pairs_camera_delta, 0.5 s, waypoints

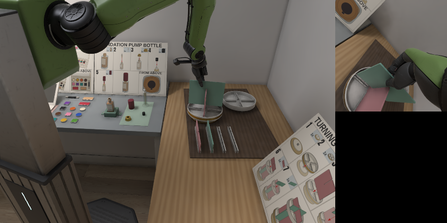R 153 -130 1071, 28 83 48, 11 -52 84, 0, tips 14 39 125, 24 54 125, 5 52 125, -10 43 56. Base. Camera 670, 0 -83 -55

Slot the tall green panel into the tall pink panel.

position x=+0 y=+19 z=+13 rotation rx=+0.0 ry=+0.0 rz=-0.1 thumb thumb_x=+0 thumb_y=+16 thumb_z=-5 index index_x=-1 index_y=-6 index_z=-2 middle middle_x=+0 middle_y=-10 middle_z=-6 ring ring_x=+0 ring_y=+0 ring_z=+0 | base forward=+0 left=+0 turn_left=+0.0
